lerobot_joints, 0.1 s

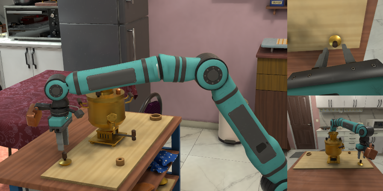R joints -5 27 71 0 82 15, 918 81 93, 0 0 -100, 18 98 0, 40. Camera 589 1465 722, 2 -95 -31, -100 -1 -3
{"j1.pos": -5.4, "j2.pos": 26.7, "j3.pos": 70.9, "j4.pos": 0.0, "j5.pos": 82.2, "j6.pos": 15.5, "grip.pos": 36}

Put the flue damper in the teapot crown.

{"j1.pos": -5.4, "j2.pos": 26.7, "j3.pos": 71.3, "j4.pos": 0.1, "j5.pos": 81.7, "j6.pos": 15.5, "grip.pos": 36}
